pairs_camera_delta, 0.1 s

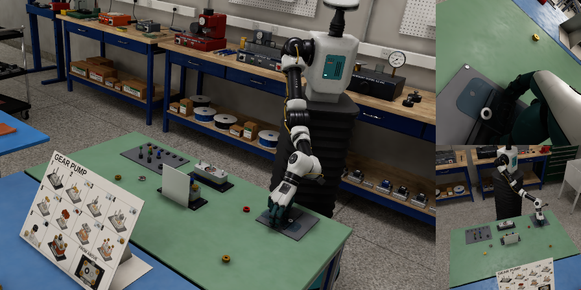R 234 276 1543, -9 90 42, -62 28 -73, 68, tips 15 5 125, 23 88 126, 6 88 125, -10 40 66, -21 39 59. Base. Camera 905, 9 -90 -43

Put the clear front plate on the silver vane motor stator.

position x=+0 y=-1 z=+0 grip=-1 thumb thumb_x=+0 thumb_y=+0 thumb_z=+0 index index_x=+0 index_y=+0 index_z=+0 middle middle_x=+0 middle_y=-1 middle_z=+0 little little_x=+0 little_y=+0 little_z=+0 | base forward=+0 left=+0 turn_left=+0.0
